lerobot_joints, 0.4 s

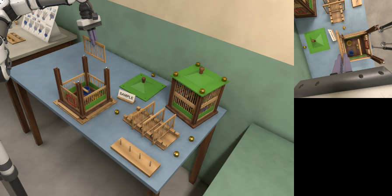R joints -58 104 76 101 63 89 44, 721 -11 353, 0 -26 -97, -100 1 -1, 5. Torso joints 675. Base. Camera 14 -886 889, 63 46 -63, 63 -77 7
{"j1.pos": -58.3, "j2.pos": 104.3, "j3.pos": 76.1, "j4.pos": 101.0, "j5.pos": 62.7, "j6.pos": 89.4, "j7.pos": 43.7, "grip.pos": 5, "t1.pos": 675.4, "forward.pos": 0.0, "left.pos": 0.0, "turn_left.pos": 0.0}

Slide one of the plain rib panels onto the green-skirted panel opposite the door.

{"j1.pos": -58.3, "j2.pos": 103.6, "j3.pos": 77.1, "j4.pos": 101.6, "j5.pos": 63.6, "j6.pos": 88.8, "j7.pos": 43.6, "grip.pos": 0, "t1.pos": 675.4, "forward.pos": 0.0, "left.pos": 0.0, "turn_left.pos": 0.0}
